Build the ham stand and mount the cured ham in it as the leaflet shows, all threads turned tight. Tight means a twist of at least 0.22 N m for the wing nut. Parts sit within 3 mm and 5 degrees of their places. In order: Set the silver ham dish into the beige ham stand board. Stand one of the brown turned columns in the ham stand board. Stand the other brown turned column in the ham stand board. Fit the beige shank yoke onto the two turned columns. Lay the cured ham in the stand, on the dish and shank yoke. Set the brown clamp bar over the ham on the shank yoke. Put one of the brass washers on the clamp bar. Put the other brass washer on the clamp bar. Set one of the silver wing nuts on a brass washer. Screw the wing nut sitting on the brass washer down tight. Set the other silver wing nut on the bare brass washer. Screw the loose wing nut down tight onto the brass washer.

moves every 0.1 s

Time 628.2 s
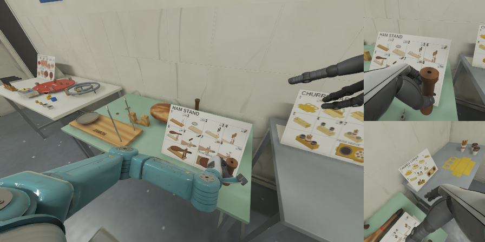C537 R573528316472567569590542496096t515488623i521606624m504606625e610514239 L541612319569571514521500402026t515475625i521434625m504435625e446588312 E526537

L460481529500487500500e474491507
L460481529500487500500e474490507
L460482529500486501500e475489506
L460482529500486501500e475488505
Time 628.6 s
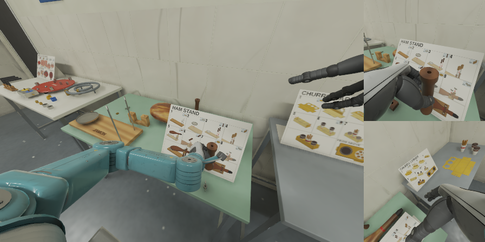C537 R573527316472567569590542496096t515488623i521606624m504606625e610514238 L524604331565571527539499408026t515475625i521434625m504435625e435584315 E526537

L460482529501487501500e475487504
L460482528501487501500e475486503
L460481529500486501500e476485503
L460481529500486500500e476485502
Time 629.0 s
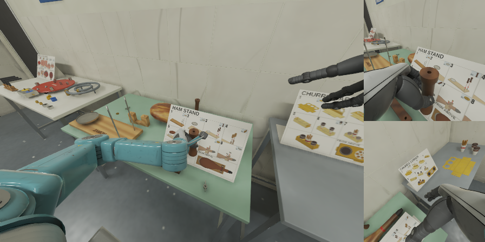C537 R573528316472567569590542496096t515488623i521606624m504606625e610514238 L507596344558572539556500417026t515475625i521434625m504435625e424578316 E526537

L460481529500487500500e477485501
L460481529500487501500e478485500
L460481529500486501500e479484499
L460481529500486501500e480484498
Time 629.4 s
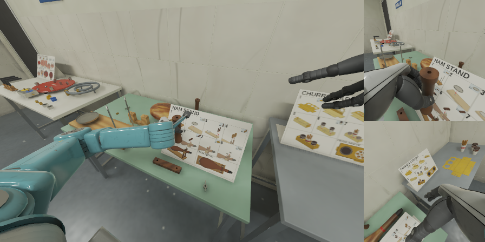C537 R573527316472567569590542496096t515488623i521606624m504606625e610514238 L490588357549572549571500430026t515475625i521434625m504435625e414571316 E526537

L460481529500487501500e481484498
L461482529500487500500e483485498
L461482529501486500500e485486498
L460481529501486501500
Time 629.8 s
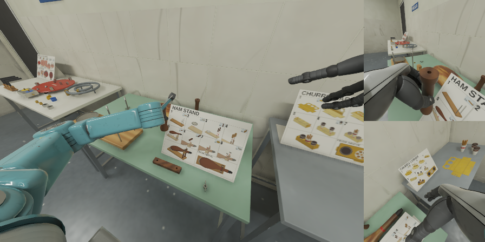C537 R573528316472567569590542496096t515488623i521606624m504606625e610514238 L473580369538572558583500445026t515475625i521434625m504435625e407565315 E526537

L460481529500487501500
L460481529500487501500
L461481529500487500500
L461482529500486500500e496488501
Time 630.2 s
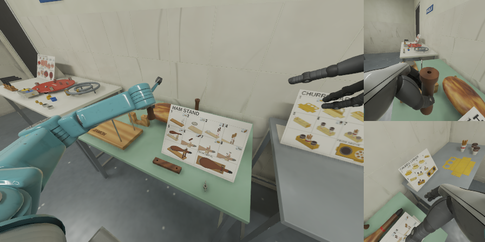C537 R573528316472567569590542496096t515488623i521606624m504606625e610514238 L455572382526573564592501461026t515475625i521434625m504435625e403560314 E526537

L461481530500486501500e497487502
L460481530501487501500
L460482529501487501500
L460482529500486501500
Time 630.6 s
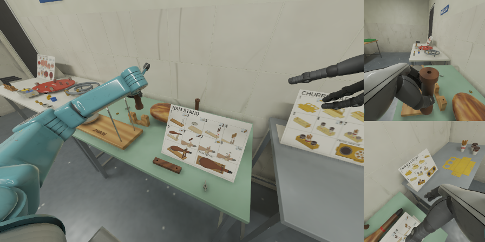C537 R573528316472567569590542496096t515488623i521606624m504606625e610514238 L438565395513573567598502480026t515475625i521434625m504435625e403555316 E526537

L461481529500486501500
L462481529501487501500
L464482528501488501500
L472486522501490500500t499483496
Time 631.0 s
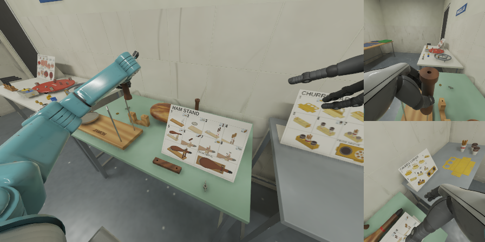C537 R573528316472567569590542496096t515488623i521606624m504606625e610514238 L423558406500573568600502497026t515475625i521434625m504435625e408551320 E526537

L480490515501493500500e509490506
L488494510501496501500e506492504
L493495506501497501500
L496497503
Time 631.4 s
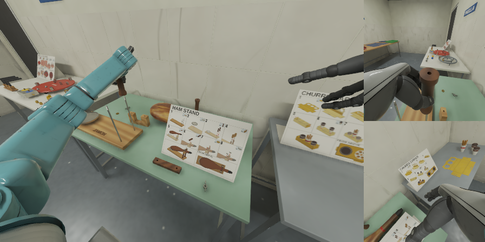C537 R573528316472567569590542496096t515488623i521606624m504606625e610514238 L415554412494573568600502506026t513475625i521435625m504435625e412548322 E526537

L498499502
Lt502482496i500508498
hold
hold
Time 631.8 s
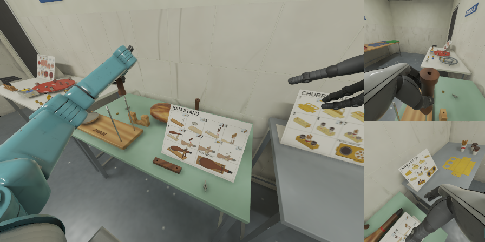C537 R573528316472567569590542496096t515488623i521606624m504606625e610514238 L414554413493573568600503507026t514475625i521434625m504435625e412548322 E526537

L500504500500500498500
L500507501499500496500
L500507501499500496500
L501505501
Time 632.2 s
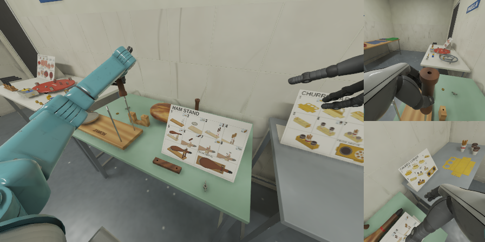C537 R573528316472567569590542496096t515488623i521606624m504606625e610514238 L414556413496573568600499507026t514475625i521434625m504435626e412549322 E526537

L500502500500500499500
L500501500
hold
L500500500
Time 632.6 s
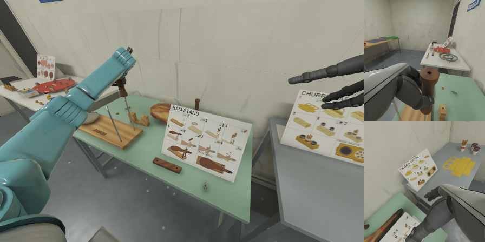C537 R573528316472567569590542496096t515488623i521606624m504606625e610514238 L414557413497573568600498507026t514475625i521434625m504435626e412549322 E526537

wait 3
L500500500501500501500
L500501500
L500503500
L500504500
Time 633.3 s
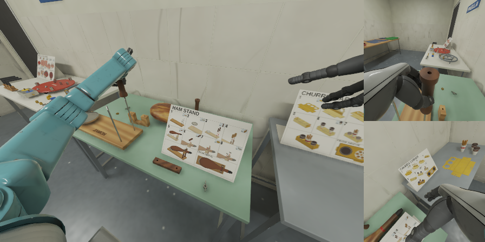C537 R573528316472567569590542496096t515488623i521606624m504606625e610514238 L414558413496573568600499507026t514475625i521434625m504435626e412549321 E526537

L500504500
L500504500
L500505500t502483495
L500504500
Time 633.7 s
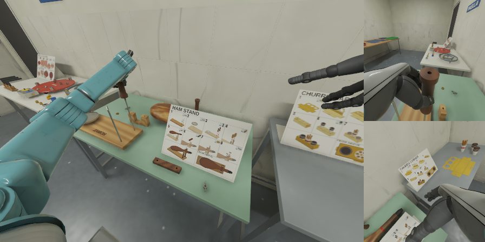C537 R573528316472567569590542496096t515488623i521606624m504606625e610514238 L414560413496573568600499507026t514475625i521434625m504435626e411550321 E526537

hold
hold
hold
L500513500
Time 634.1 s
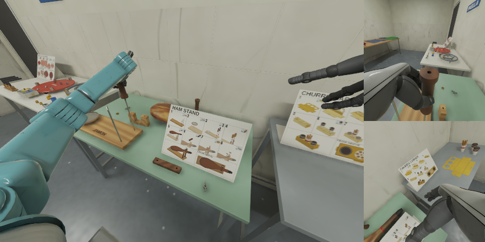C537 R573528316472567569590542496096t515488623i521606624m504606625e610514238 L414560414496573569600498507026t515475624i521434625m504435625e411551321 E526537

L500527500
L500539500
L500547499
L501553500e496517494
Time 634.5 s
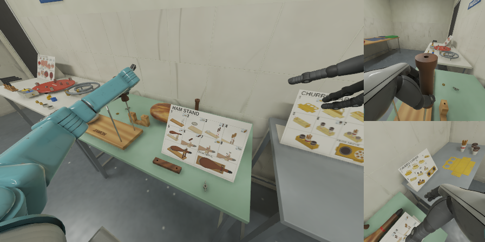C537 R573528316472567569590542496096t515488623i521606624m504606625e610514239 L413575414495571570600499508023t518474624i521436625m504436624e410557319 E526537

L501554500
L503569499
L499504505500500500500
L499504504
